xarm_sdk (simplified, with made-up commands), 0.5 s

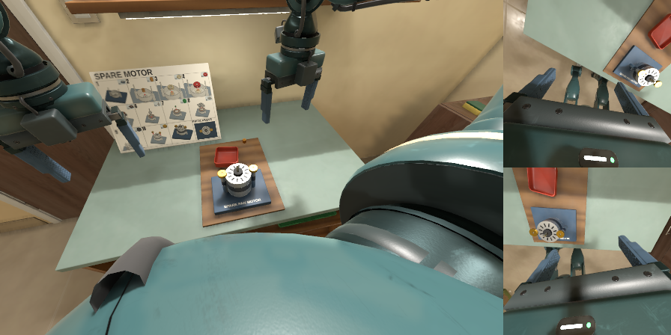R 379 -296 280, 0 0 -100, 0 -100 0, 110. L 407 95 281, 0 0 -100, 0 -100 0, 110. Base. Head -29 50. Camera 96 -38 505, 56 -32 -76, -49 -87 0
right.set_servo_cartesian([379.2, -296.4, 280.2, 180.0, -0.1, -0.1])
right.set_gripper_position(850)
left.set_servo_cartesian([406.7, 94.7, 280.6, 180.0, 0.0, 0.1])
left.set_gripper_position(850)
base.move(0.0, 0.0, 0.0)
head.move(-29.5, 49.8)

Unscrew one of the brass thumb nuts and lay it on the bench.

right.set_servo_cartesian([377.4, -283.9, 264.2, 179.7, -0.5, -37.7])
right.set_gripper_position(431)
left.set_servo_cartesian([406.7, 94.7, 280.7, 180.0, -0.1, 0.1])
head.move(-29.4, 49.8)
